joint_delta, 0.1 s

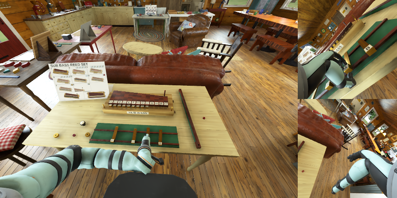R joints 103 100 -70 99 -130 108 -165, 451 -454 1308, 0 0 -100, 88 -48 0, 81, tips 13 -10 103, 18 89 104, 3 90 105. L joints 34 23 -82 110 21 -116 134, 338 30 814, 22 2 -98, -97 -8 -22, 15, tips 14 -21 90, 14 -59 91, 5 -37 62. Torso joints 320. Base. Camera 103 3 1450, 69 4 -73, 6 -100 0

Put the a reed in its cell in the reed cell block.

L500500501501501500499495t501496500i501505500m500501500 B500500500
